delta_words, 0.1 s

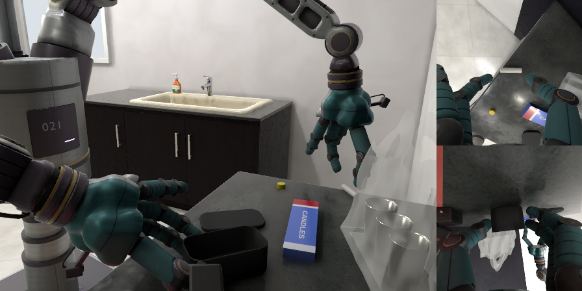R -36 359 539, 75 58 32, -32 -11 94, 88, tips 0 -61 232, 37 55 234, 0 55 234, -37 164 206. L 355 340 894, 14 99 3, 18 1 -98, 89, tips 0 60 232, 37 -162 209, 0 -58 235, -37 -162 209. Camera 1228, 0 29 96, 100 0 0

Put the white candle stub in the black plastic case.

R right 0 tipaway 0 close 17t500512500i500495500m500495500r500501500 L right 7 down 6 away 1 tipright 1 open 1t500501500i500497497m500500500r500497497
